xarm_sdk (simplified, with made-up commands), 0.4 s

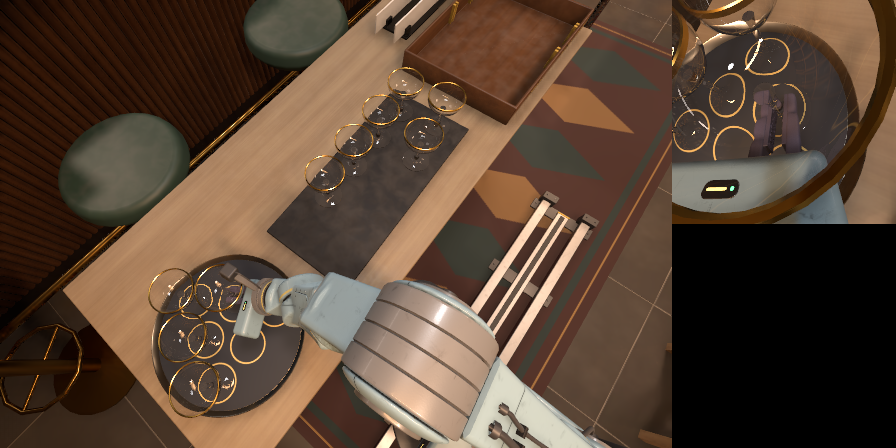R 659 140 60, 75 42 -52, 48 -87 -1, 8. Base. Camera 393 73 731, 28 -25 -93, -76 -65 -5
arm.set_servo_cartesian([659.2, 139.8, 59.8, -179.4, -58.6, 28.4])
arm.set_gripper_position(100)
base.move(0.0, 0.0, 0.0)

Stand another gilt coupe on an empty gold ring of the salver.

arm.set_servo_cartesian([659.5, 142.9, 58.7, -179.5, -58.5, 28.4])
arm.set_gripper_position(0)
